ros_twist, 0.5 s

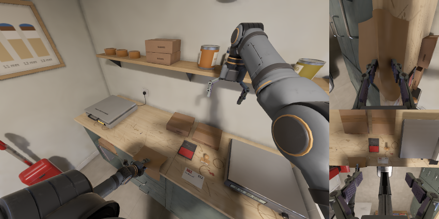R 603 31 516, 0 0 -100, 0 -100 0, 106. L 400 350 -1, 71 0 -70, 70 0 71, 38. Camera 127 45 764, 70 40 -60, 50 -87 0

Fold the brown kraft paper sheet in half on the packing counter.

right_twist: {linear: {x: 0.001, y: -0.001, z: -0.001}, angular: {x: 0.00, y: 0.00, z: 0.00}}
right_gripper: {position: 0.106}
left_twist: {linear: {x: -0.005, y: 0.000, z: 0.006}, angular: {x: 0.01, y: 0.01, z: 0.00}}
left_gripper: {position: 0.030}
